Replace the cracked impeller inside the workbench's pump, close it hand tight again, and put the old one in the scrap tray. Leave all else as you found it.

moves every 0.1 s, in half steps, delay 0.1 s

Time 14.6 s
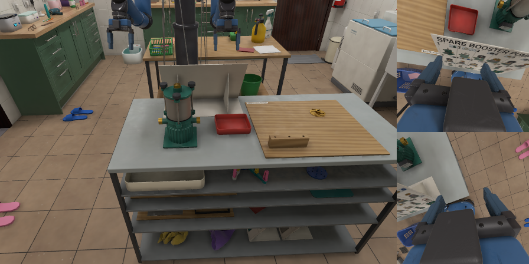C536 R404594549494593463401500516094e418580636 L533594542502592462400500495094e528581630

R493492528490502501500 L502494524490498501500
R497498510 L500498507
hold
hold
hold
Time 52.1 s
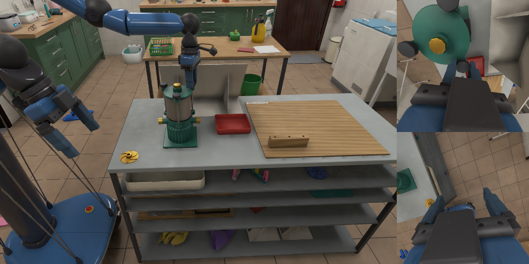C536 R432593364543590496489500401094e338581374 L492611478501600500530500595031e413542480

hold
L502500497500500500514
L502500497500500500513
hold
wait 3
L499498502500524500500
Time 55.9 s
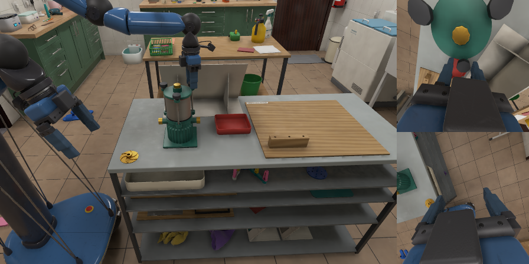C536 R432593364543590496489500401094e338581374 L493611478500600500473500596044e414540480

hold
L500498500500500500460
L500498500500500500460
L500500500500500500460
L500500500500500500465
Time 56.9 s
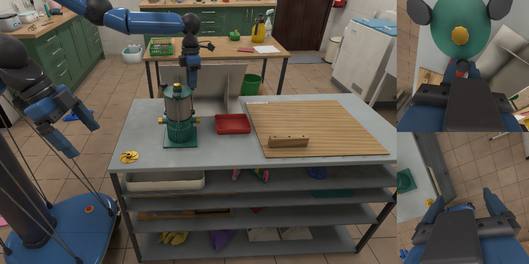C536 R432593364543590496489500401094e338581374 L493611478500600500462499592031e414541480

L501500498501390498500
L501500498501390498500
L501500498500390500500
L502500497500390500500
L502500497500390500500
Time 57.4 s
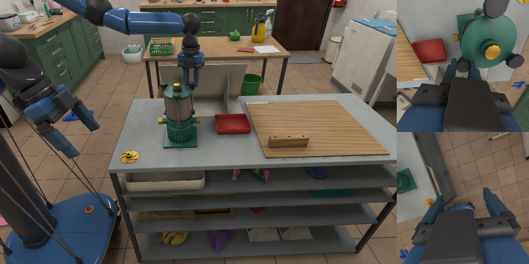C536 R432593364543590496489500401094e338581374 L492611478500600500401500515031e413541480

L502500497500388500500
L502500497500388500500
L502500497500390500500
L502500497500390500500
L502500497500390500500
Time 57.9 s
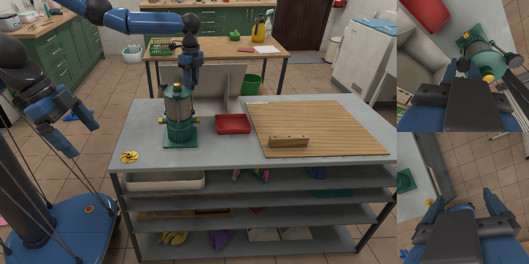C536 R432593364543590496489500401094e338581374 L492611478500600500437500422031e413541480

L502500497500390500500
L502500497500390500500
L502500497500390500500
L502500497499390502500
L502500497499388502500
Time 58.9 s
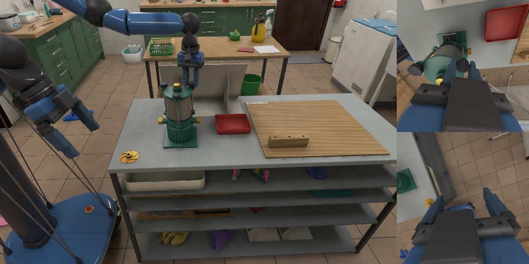C536 R432593364543590496489500401094e338581374 L492610478501600499599499484031e413542480

L501500498500390500500
L501500498499390502500
L501500498499390502500
L501500498499398502500
L501500498499410502500
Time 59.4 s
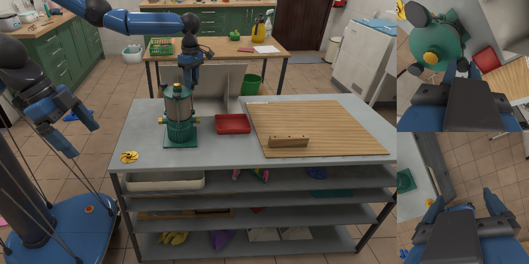C536 R432593364543590496489500401094e338581374 L493610478501600500563499577031e413542480

L501500498499436502500
L501500498500470500500
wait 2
L501500498500500500514
L501500498500500500513
hold
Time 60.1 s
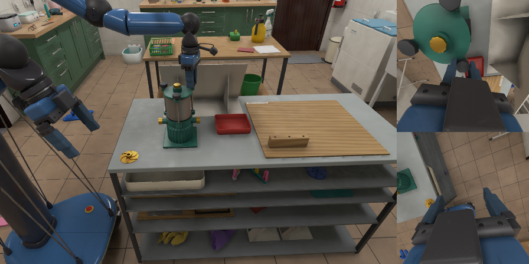C536 R432593364543590496489500401094e338581374 L493610478501600500529500596031e413542480

hold
hold
hold
L500498500500508500500
L497498501500548500500
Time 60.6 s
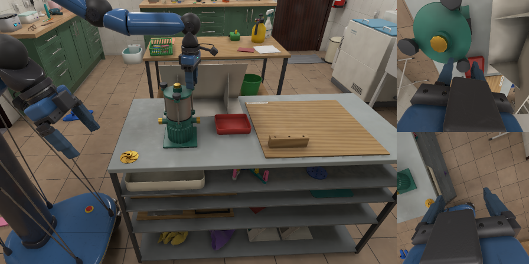C536 R432593364543590496489500401094e338581374 L493611477501600500529500596044e413541480

L497500501500588500500
L500500500500606500500
L500498500500608500500
L500498500500608500500
L500500500499610502500
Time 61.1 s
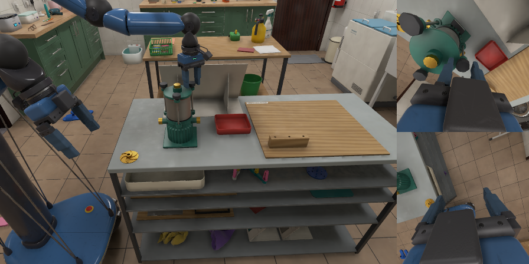C536 R432593364543590496489500401094e338581374 L493610478501600500587499549044e413542480

L500500500500610500500
L500500500500608500500
L497500501500608500500
L500498500500610500500
L498500499500610500500
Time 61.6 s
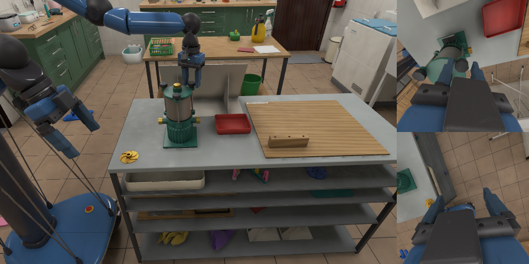C536 R432593364543590496489500401094e338581374 L493610478500600500586500449044e413541480

L500498500500608500500
L499500502500608500500
L500500500500610500500
L498500499499610502500
L500498500500608500500
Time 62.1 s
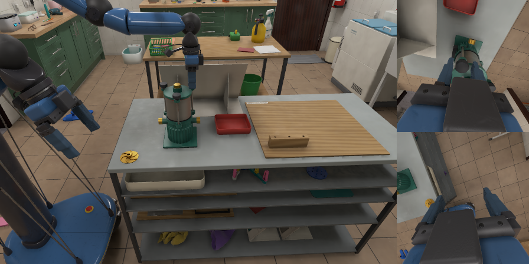C536 R432593364543590496489500401094e338581374 L493611478500600500499500400044e413541480

L500498500500608500500
L498500499500610500500
L500500500500610500500
L499500502500608500500
L500498500500608500500
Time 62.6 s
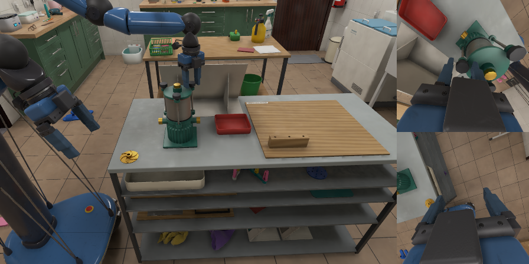C536 R432593364543590496489500401094e338581374 L493610478499600500413500451044e414540480

L500500500500608500500
L500500500500610500500
L499500502498610499500
L500500500498608499500
L500498500500606500500
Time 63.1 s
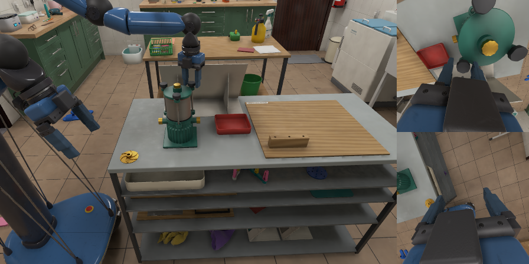C536 R432593364543590496489500401094e338581374 L493610478500600500414500551044e413541480

L498498499500598500500
L498500499500582500500
L500500500500548500500
hold
hold
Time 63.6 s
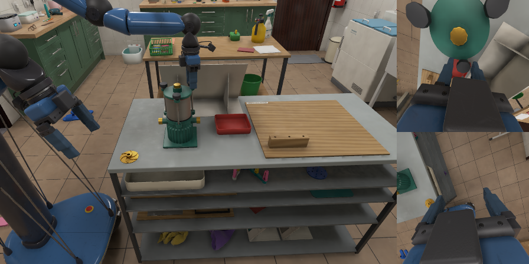C536 R432593364543590496489500401094e338581374 L493610478500600500476500597044e413541480

L500500500500500500460
L500500500500500500460
L500498500500500500460
hold
L498500499500498500460
L499500497
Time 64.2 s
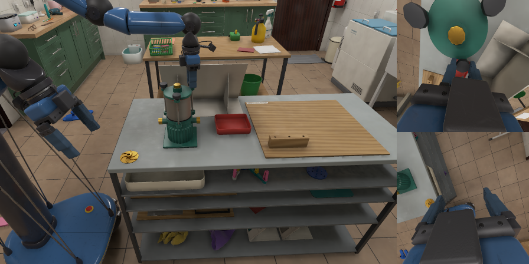C536 R432593364543590496489500401094e338581374 L493610478500600501476499597031e414540480

L499500497498492499500
L499500497500454500500
L499500497500414500500
L499500497500394500500
L499500497500390500500
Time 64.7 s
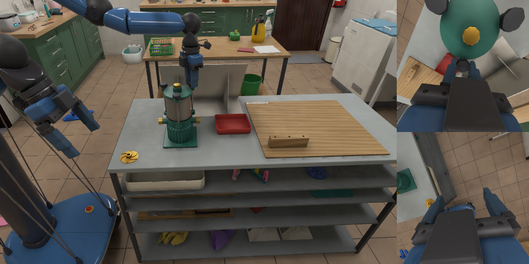C536 R432593364543590496489500401094e338581374 L493610478500600500437500578031e414541480

L499500497500390500500
L500500496500390500500
L500500496500390500500
L500500496502390501500
L500500496502390501500
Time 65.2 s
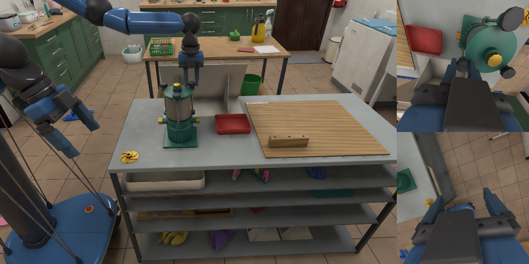C536 R432593364543590496489500401094e338581374 L492610478500600500401500484031e413541480

L500500496500390500500
L502500497500388500500
L502500497500388500500
L502500497500390500500
L502500497500390500500
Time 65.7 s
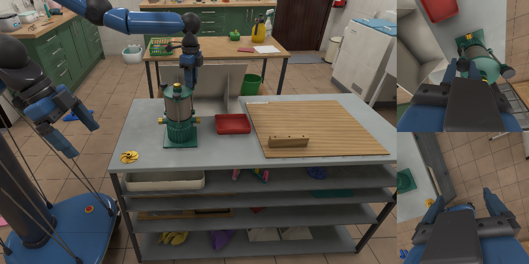C536 R432593364543590496489500401094e338581374 L492610478499600500464500407031e414541480

L504500498500390500500
L504500498500390500500
L504500498500390500500
L504500498500390500500
L504500498500390500500
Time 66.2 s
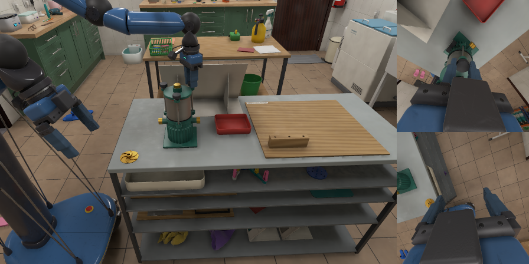C536 R432593364543590496489500401094e338581374 L492610478500600499563500422031e413541480

L503500499500390500500
L503500499500388500500
L503500499502388501500
L503500499502390501500
L501500498500390500500
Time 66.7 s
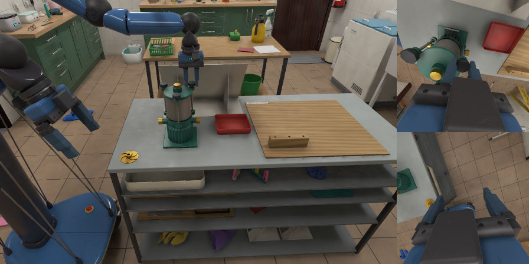C536 R432593364543590496489500401094e338581374 L492610478500600500599500516031e413541480

L501500498500390500500
L500500500500394500500
L500500500500404500500
L500500500500420500500
L499500497500452500500
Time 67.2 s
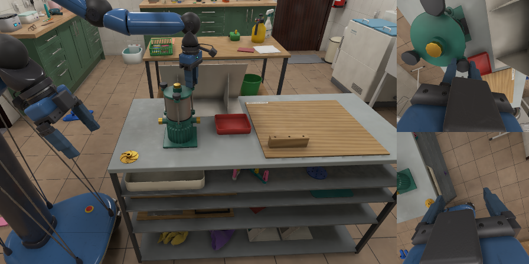C536 R432593364543590496489500401094e338581374 L493610478501600500543500590031e413541480

hold
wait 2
L498500499500500500515
L498500499500500500513
hold
hold
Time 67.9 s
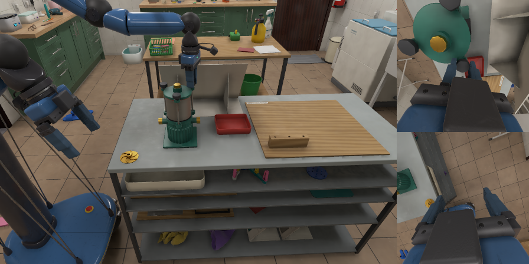C536 R432593364543590496489500401094e338581374 L493610478501600500529499596031e413542480

hold
hold
L500498500500508500500
L500498500500548500500
L500500500500588500500
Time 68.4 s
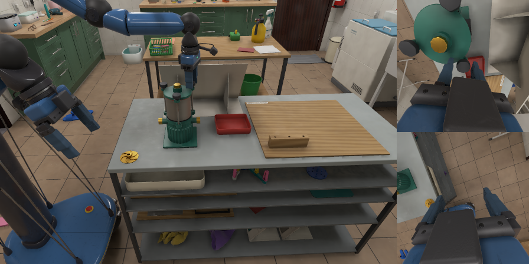C536 R432593364543590496489500401094e338581374 L492610478501600500532500595044e413542480

L500500500500604500500
L500498500500608500500
L500498500500610500500
L500500500500610500500
L500500500499610502500
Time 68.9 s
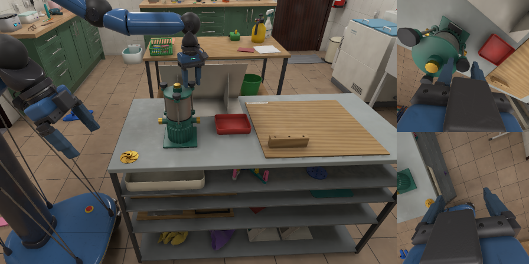C536 R432593364543590496489500401094e338581374 L493610478501600500596499529044e413542480

L500500500499608502500
L500500500498608499500
L497500501498608499500
L497498501500610500500
L500498500500610500500
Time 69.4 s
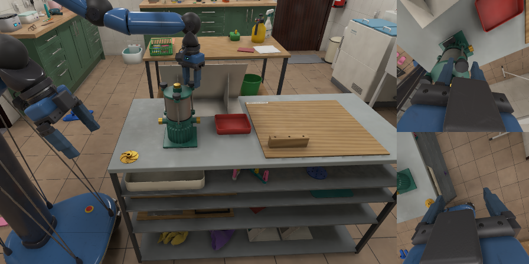C536 R432593364543590496489500401094e338581374 L493610478500600499573499432044e413541480

L500500500500608500500
L500500500500608500500
L498500499500610500500
L498500499500610500500
L499500502500608500500
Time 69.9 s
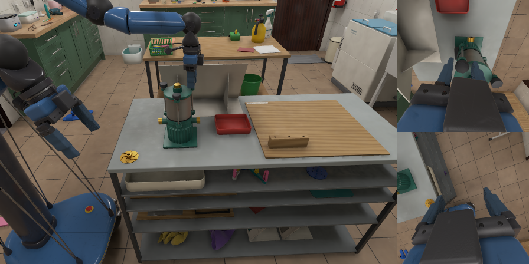C536 R432593364543590496489500401094e338581374 L493610478499600500477500403044e414540480

L500498500500608500500
L500498500500608500500
L500500500498610499500
L500500500498610499500
L499500502500608500500
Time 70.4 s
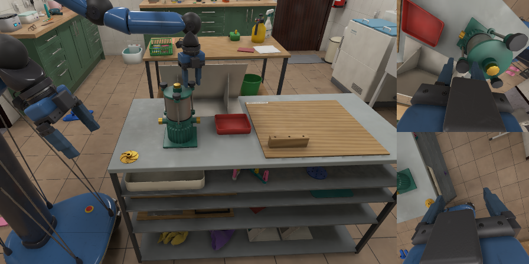C536 R432593364543590496489500401094e338581374 L493610478499600500404500470044e414540480

L500498500501608498500
L500498500500610500500
L498500499500610500500
L500500500498606499500
L500500500500596500500
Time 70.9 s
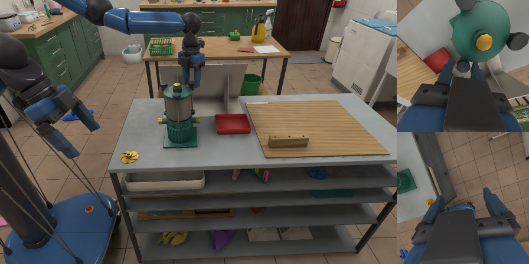C536 R432593364543590496489500401094e338581374 L493610478500600501427500568044e413541480

L500498500500580500500
L498500499500548500500
hold
hold
L500498500500500500460
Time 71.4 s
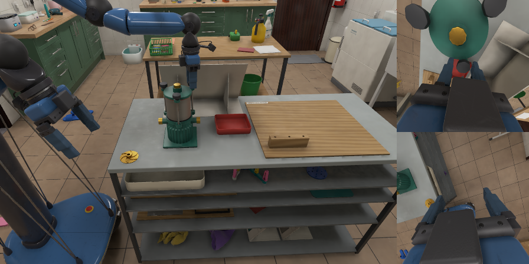C536 R432593364543590496489500401094e338581374 L493610478500600501477499597044e413541480

L500498500500500500460
L500498500500500500460
L500500500500500500464
hold
hold
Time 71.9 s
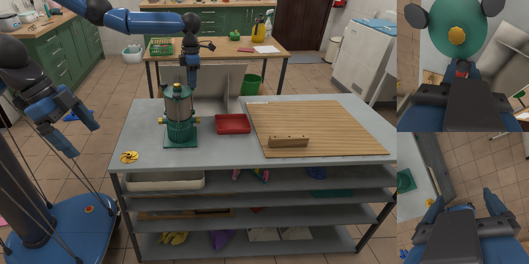C536 R432593364543590496489500401094e338581374 L493610478500600501477499597031e413541480

L501500498498492499500
L501500498498454499500
L501500498500412500500
L501500498500394500500
L501500498501390498500
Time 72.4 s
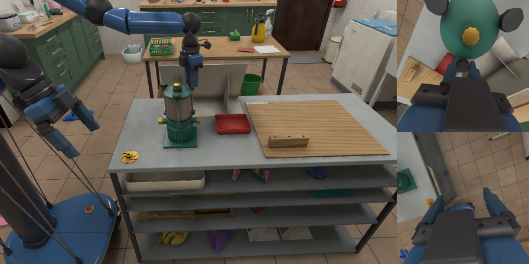C536 R432593364543590496489500401094e338581374 L493610478500600501437499578031e414541480

L501500498500390500500
L499500497500390500500
L502500497500390500500
L502500497500390500500
L502500497500390500500
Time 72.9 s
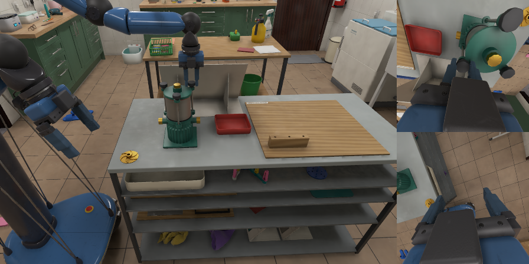C536 R432593364543590496489500401094e338581374 L492610478500600500401500484031e414541480

L502500497500390500500
L502500497500390500500
L502500497500390500500
L502500497500390500500
L502500497500390500500
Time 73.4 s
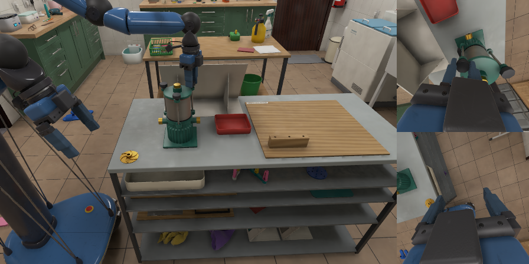C536 R432593364543590496489500401094e338581374 L492610478500600500464500407031e413541480

L502500497500390500500
L502500497500390500500
L502500497500390500500
L502500497500390500500
L501500498499390502500
